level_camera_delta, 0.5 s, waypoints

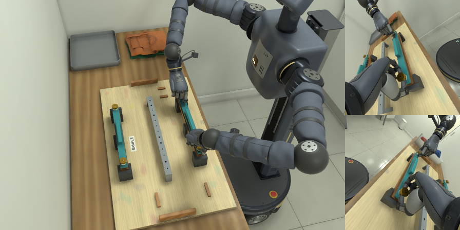R 56 1043 1035, 0 100 0, 30 0 -95, 10, tips 17 29 106, 18 64 108, 6 44 65, -10 42 58, -21 41 52. L 122 1040 748, 0 100 -1, 36 -1 -93, 11, tips 17 -29 106, 18 -64 108, 7 -45 63, -10 -43 56, -22 -42 51. Base. Camera 1143, 1 75 67, 100 -1 0

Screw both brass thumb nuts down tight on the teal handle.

R500499503500552500490t500502499i501494497m500501500r499501498l500500500 L501500502501553500496t500499499i501504498m500500501r500501500l500500500 B500500500
